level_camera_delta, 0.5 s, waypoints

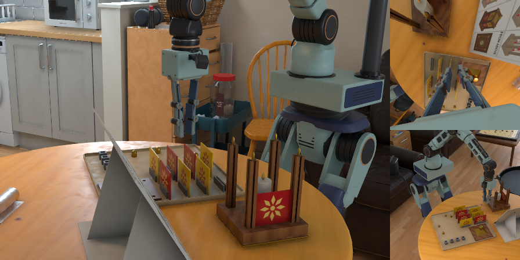R -17 341 1159, 0 100 0, -74 0 -67, 22. Base. Camera 535, 1 29 96, 100 -2 0

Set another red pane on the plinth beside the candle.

R455570540499545500500 B500500500
